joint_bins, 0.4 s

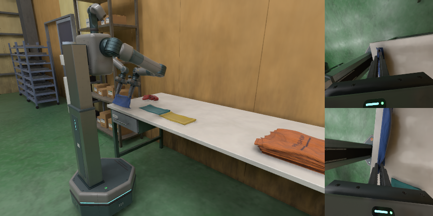R joints 65 10 -95 101 -92 86 0, 368 54 911, -42 -1 -91, 91 0 -42, 8. L joints 86 49 -123 117 94 -68 -26, 368 277 910, -42 0 -91, 91 0 -42, 6. Torso joints 853. Base. Camera -644 -1475 1356, 66 69 -30, 72 -69 -1

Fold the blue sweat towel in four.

129 124 131 99 136 132 102 13 123 117 134 97 145 121 105 10 128 128 128 128
